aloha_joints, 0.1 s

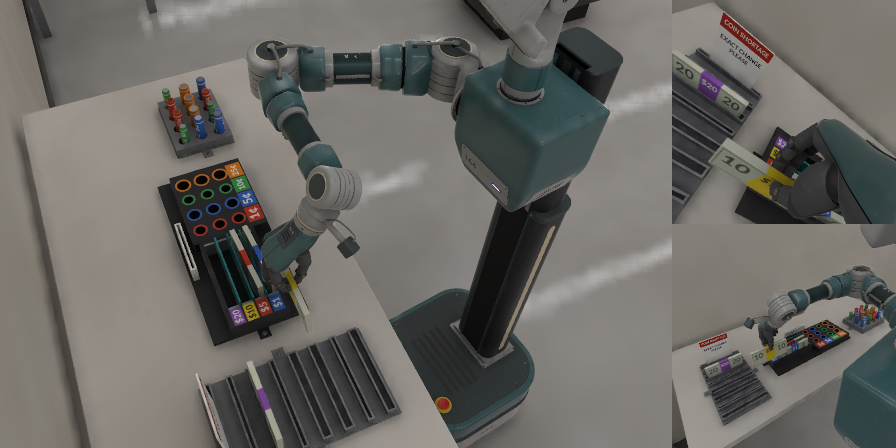R joints 90 34 -90 118 -123 91 -89, 502 -21 150, -8 1 -100, 99 -14 -8, 6, tips 15 36 124, 24 58 125, 6 58 125, -10 42 57, -22 42 51. Torso joints 703. Base. Camera 784 588 1179, -32 -52 -79, -86 51 1
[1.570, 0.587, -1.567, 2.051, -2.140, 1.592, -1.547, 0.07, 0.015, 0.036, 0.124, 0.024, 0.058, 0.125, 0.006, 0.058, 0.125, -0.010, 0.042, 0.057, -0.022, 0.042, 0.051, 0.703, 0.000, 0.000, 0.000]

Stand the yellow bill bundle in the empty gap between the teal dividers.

[1.578, 0.728, -1.559, 2.032, -2.127, 1.516, -1.686, 0.00, 0.016, 0.049, 0.120, 0.023, 0.052, 0.123, 0.006, 0.050, 0.122, -0.010, 0.042, 0.056, -0.021, 0.042, 0.051, 0.703, 0.000, 0.000, 0.000]
